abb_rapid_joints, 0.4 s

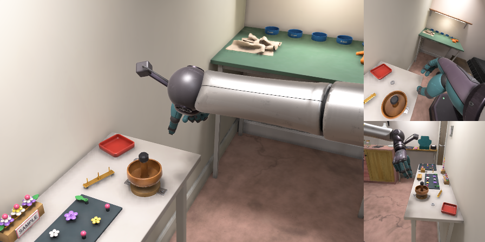R joints -56 68 -81 89 20 61 104, 581 -63 171, 31 -26 -91, -36 -92 14, 38, tips 15 20 124, 24 73 125, 6 73 125, -10 40 66, -21 39 60. Torso joints 659. Camera 507 717 640, 7 -86 -51, -100 -8 0
MoveAbsJ [-56.1,68.0,-81.4,88.8,19.7,61.0,104.1], vmax, fine, tool0;
g_MoveTo 38.2;
Set_thumb [15.0,19.9,124.3];
Set_index [23.8,73.2,125.4];
Set_middle [6.0,73.1,125.4];
Set_ring [-9.9,40.0,65.9];
Set_little [-20.9,39.1,59.7];
Set_torso [659.1];

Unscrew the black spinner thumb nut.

MoveAbsJ [-46.2,63.7,-72.4,75.0,19.1,68.4,89.7], vmax, fine, tool0;
g_MoveTo 38.1;
Set_thumb [15.1,19.4,124.4];
Set_index [23.7,72.7,125.4];
Set_middle [6.0,73.3,125.5];
Set_ring [-10.8,40.1,66.1];
Set_little [-21.3,39.2,59.7];
